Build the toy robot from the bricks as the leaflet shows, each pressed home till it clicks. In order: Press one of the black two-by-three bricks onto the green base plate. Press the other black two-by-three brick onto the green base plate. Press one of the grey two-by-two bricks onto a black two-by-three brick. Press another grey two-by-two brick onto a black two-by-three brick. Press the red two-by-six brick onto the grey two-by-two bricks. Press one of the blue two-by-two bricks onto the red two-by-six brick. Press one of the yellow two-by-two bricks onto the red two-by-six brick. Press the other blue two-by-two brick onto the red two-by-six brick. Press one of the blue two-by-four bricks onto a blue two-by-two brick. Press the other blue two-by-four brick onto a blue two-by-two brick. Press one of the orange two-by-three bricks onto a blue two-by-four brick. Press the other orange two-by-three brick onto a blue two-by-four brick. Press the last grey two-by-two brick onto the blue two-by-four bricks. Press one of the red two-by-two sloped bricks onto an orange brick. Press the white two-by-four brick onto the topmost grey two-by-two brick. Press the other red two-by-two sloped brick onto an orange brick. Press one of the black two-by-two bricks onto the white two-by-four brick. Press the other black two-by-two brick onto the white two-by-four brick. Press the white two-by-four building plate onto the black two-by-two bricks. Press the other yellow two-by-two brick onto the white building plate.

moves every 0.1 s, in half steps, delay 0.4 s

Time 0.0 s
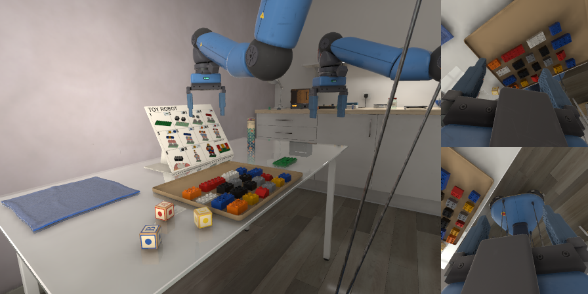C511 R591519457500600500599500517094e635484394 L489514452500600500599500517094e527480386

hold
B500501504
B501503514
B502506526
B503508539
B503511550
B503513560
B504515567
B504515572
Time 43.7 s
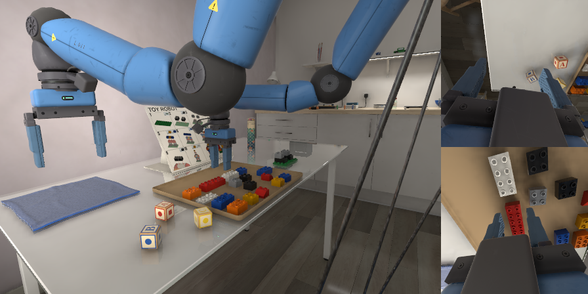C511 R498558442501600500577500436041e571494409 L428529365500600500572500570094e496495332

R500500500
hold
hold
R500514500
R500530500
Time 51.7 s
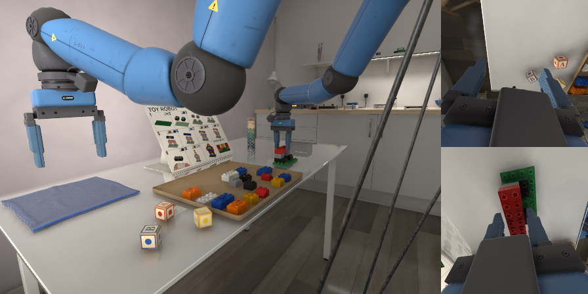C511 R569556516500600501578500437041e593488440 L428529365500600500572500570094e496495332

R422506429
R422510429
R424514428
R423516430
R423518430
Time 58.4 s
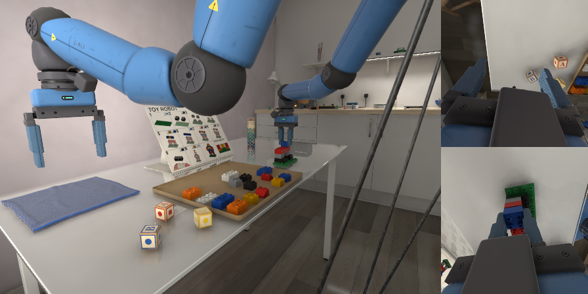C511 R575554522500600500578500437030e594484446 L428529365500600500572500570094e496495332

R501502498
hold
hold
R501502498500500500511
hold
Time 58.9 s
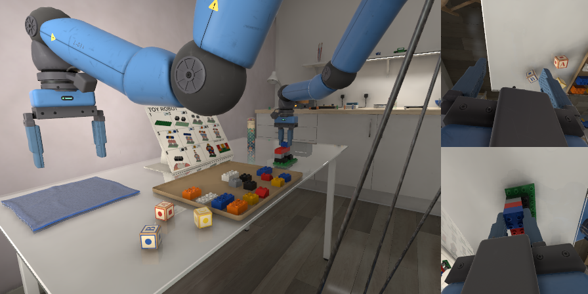C511 R575554522500600501578500437030e594484446 L428529365500600500572500570094e496495332

hold
hold
R500496500
R500480500
R497462492
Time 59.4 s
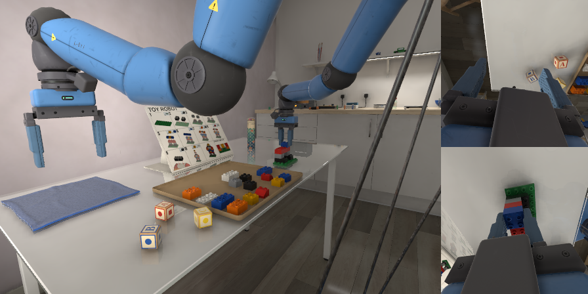C511 R575555522500600500578500437041e594484445 L428529365500600500572500570094e496495332

R488458462
R478466433
R470480413
R466492402498502499500
R466498400
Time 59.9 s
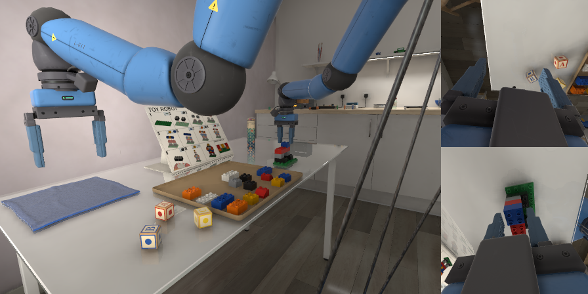C511 R574551522500600501578500437041e594485444 L428529365500600500572500570094e496495332

R466500400
R466506400
R466514400
R466518400
R467520401499502502500
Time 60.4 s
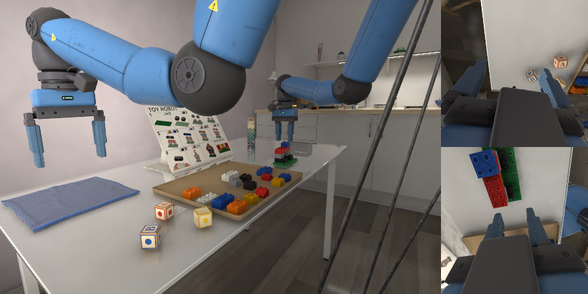C511 R567545499501600500577500437041e595496425 L428529365500600500572500570094e496495332

R466522402
R466524402
R466524402
R468524403
R469528410
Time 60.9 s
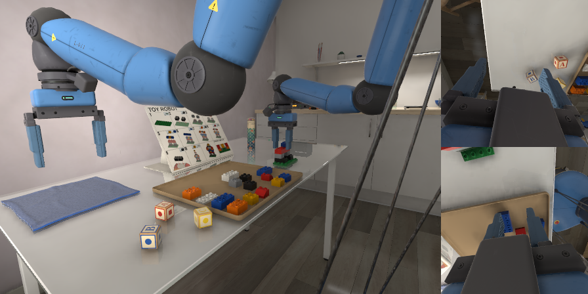C511 R556550469500600501577500436041e601503401 L428529365500600500572500570094e496495332

R474532419
R481536444
R489534470
R495520488
hold
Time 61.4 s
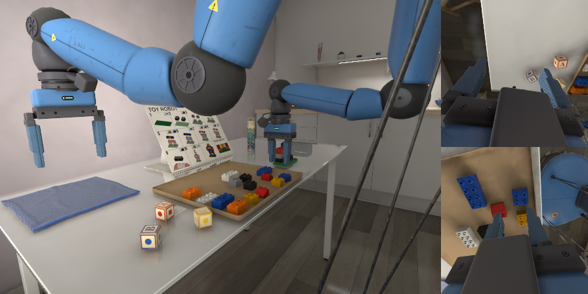C511 R548556445500600501577500436041e607504392 L428529365500600500572500570094e496495332

hold
hold
hold
R502514501
R502526501
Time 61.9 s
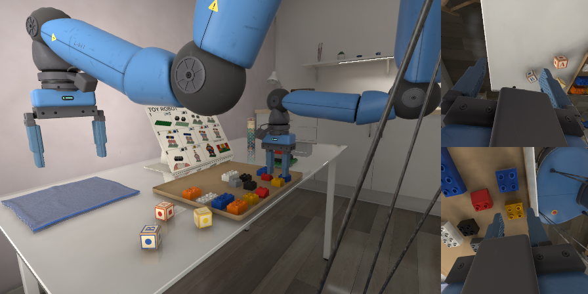C511 R545562437500600500577500436041e610504389 L428529365500600500572500570094e496495332

R502526501
R500522500
R500512500
hold
hold
R500500500500500500460
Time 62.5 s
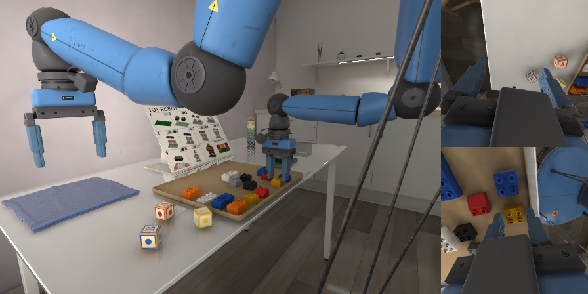C511 R546567437500600500577500436041e610504390 L428529365500600500572500570094e496495332

hold
hold
hold
hold
hold
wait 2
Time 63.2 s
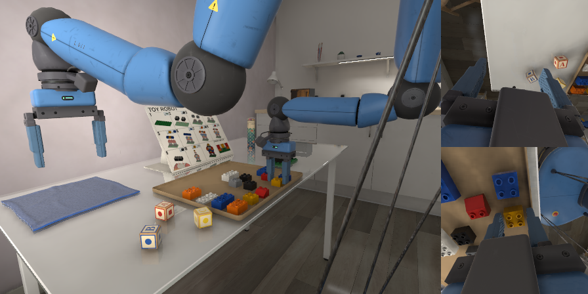C511 R546568437500600500577500436035e610504390 L428529365500600500572500570094e496495332

R500478500
R503456504
R511444528
R519440556
R524450581
R527462597
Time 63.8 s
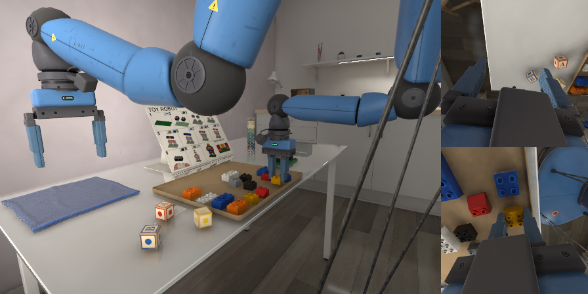C511 R546565438500600500577500436030e610504389 L428529365500600500572500570094e496495332

R531468603
R530470605
R531470603501498498500
R531470603
R531472603
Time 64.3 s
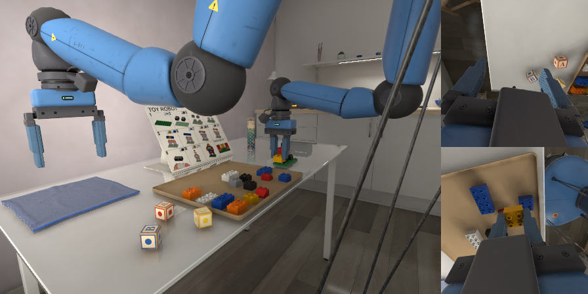C511 R552551460499600499577500436030e602503398 L428529365500600500572500570094e496495332

R533478604
R532484606
R530492605
R530498600
R529504593
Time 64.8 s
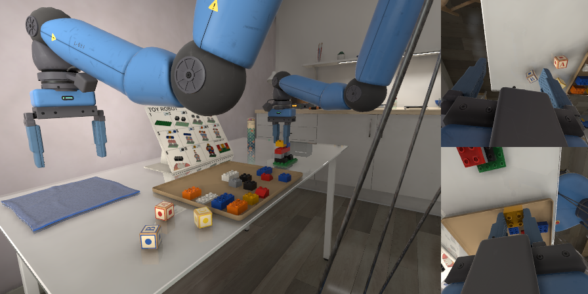C511 R561544488500600499577500437030e595499417 L428529365500600500572500570094e496495332

R521512569
R512518542
R506514519
hold
R498500499
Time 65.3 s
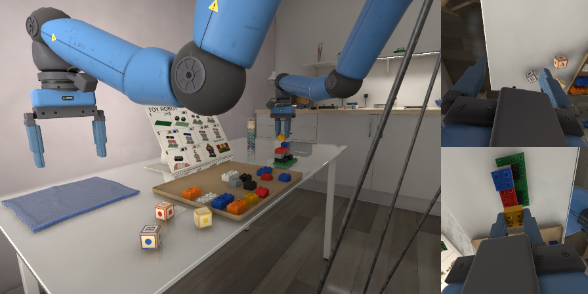C511 R569544514500600499577499437030e593489438 L428529365500600500572500570094e496495332

hold
hold
hold
R500512500
R500524500
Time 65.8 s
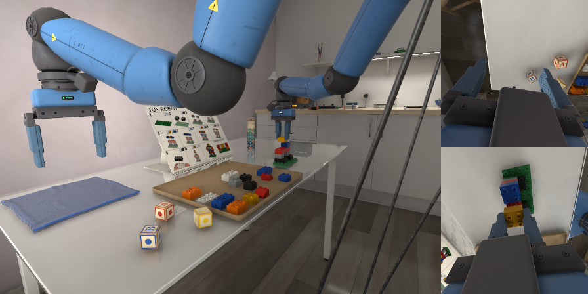C511 R570546516500600500577500437030e593488440 L428529365500600500572500570094e496495332

R502526501
R504522502
R502518501
R500514500
R501512498
R501516498
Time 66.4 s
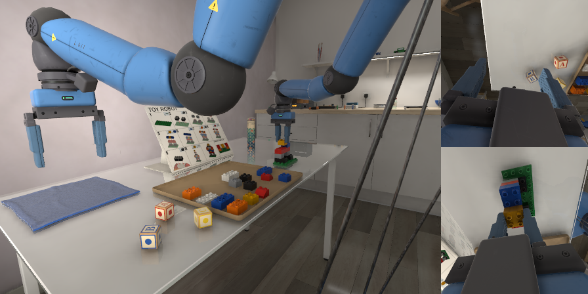C511 R570551516500600500577500437030e593488440 L428529365500600500572500570094e496495332

R501520498500498500500
R501518498
R501512498
R501504498
R501502498
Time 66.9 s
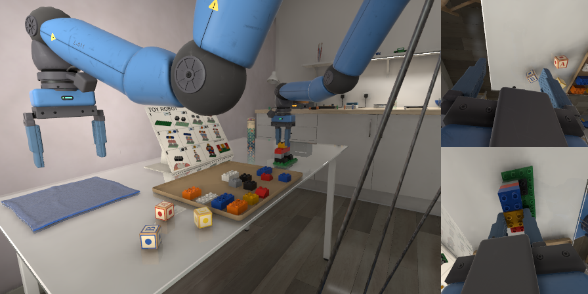C511 R570553516500600500578500437030e593487440 L428529365500600500572500570094e496495332

hold
R499502497500500500500
hold
R501502498500500500511
hold
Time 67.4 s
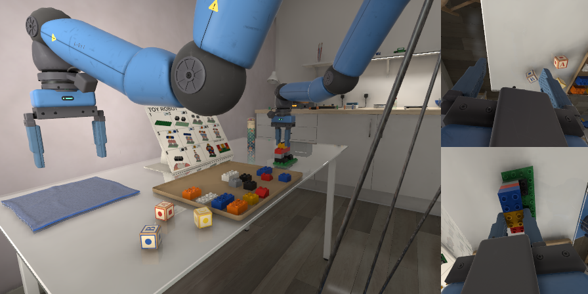C511 R570553516500600500578500437030e593488440 L428530365500600500572500570094e496495332

hold
hold
hold
hold
R500496500
R499478497
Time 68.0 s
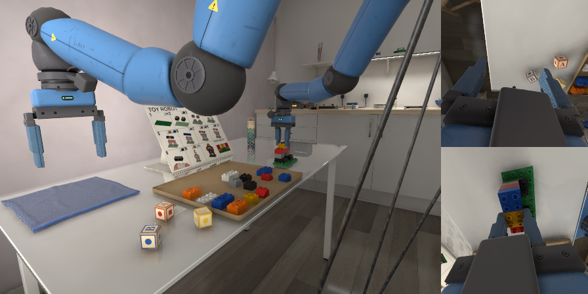C511 R570553516500600500578500437033e593488440 L428529365500600500572500570094e496495332

R498460490
R491460460
R482470426500502500500
R477484403498504499500
R475496393498504499500
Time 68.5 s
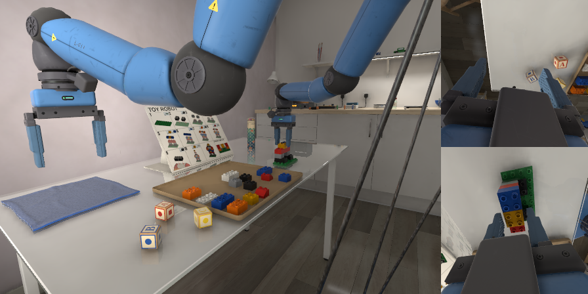C511 R570552516500600500578500437041e593488439 L428529365500600500572500570094e496495332

R476508392
R476516392500504500500
R477524394
R476528396497504501500
R476530396497504501500
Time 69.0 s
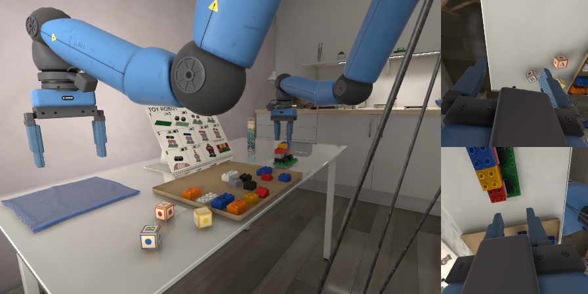C511 R565545496500600501577500436041e595497423 L428529365500600500572500570094e496495332

R478532397
R479536404500502500500
R481540414
R486540439497502501500
R492536467
